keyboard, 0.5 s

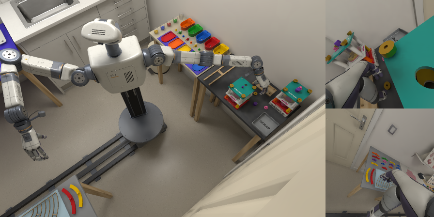R -673 981 312, 0 100 0, 30 0 -95, 96, tips 15 -12 123, 21 106 124, 4 106 125, -13 107 122, -28 104 102. L 597 1222 772, 0 100 0, -67 0 74, 38, tips 15 -20 124, 24 -73 126, 6 -73 125, -10 -41 66, -21 -39 60. Base. Camera 1276, -5 88 47, 100 6 0

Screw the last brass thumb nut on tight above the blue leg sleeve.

L> a2 f31 w1 x10 thumb 0 -5 0 index 0 6 0 middle 0 5 0
